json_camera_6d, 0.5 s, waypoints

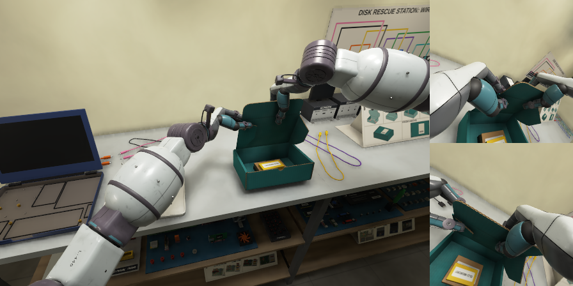R 225 -94 758, 2 80 60, -18 -59 79, 0, tips 21 43 153, 32 62 154, 6 63 153. L 110 -69 743, 93 14 34, 20 58 -79, 3, tips 24 -44 151, 31 -65 153, 7 -70 154. Base. Camera 586, -2 -81 -58
{"right": {"position": [0.225, -0.094, 0.758], "rotation": [-0.983, 0.122, -0.136, -0.182, -0.587, 0.789], "gripper": 0.000, "thumb": [0.021, 0.043, 0.153], "index": [0.032, 0.062, 0.154], "middle": [0.006, 0.063, 0.153]}, "left": {"position": [0.110, -0.069, 0.743], "rotation": [0.310, -0.803, -0.509, 0.199, 0.578, -0.792], "gripper": 0.003, "thumb": [0.024, -0.044, 0.151], "index": [0.031, -0.065, 0.153], "middle": [0.007, -0.070, 0.154]}, "base": [0.000, 0.000, 0.000]}

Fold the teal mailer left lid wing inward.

{"right": {"position": [0.217, -0.112, 0.736], "rotation": [-0.983, 0.126, -0.135, -0.184, -0.577, 0.796], "gripper": 0.007, "thumb": [0.021, 0.038, 0.152], "index": [0.033, 0.068, 0.154], "middle": [0.005, 0.070, 0.152]}, "left": {"position": [0.110, -0.060, 0.752], "rotation": [0.313, -0.811, -0.495, 0.197, 0.565, -0.801], "gripper": 0.000, "thumb": [0.025, -0.068, 0.141], "index": [0.029, -0.049, 0.145], "middle": [0.007, -0.060, 0.149]}, "base": [0.000, 0.000, 0.000]}
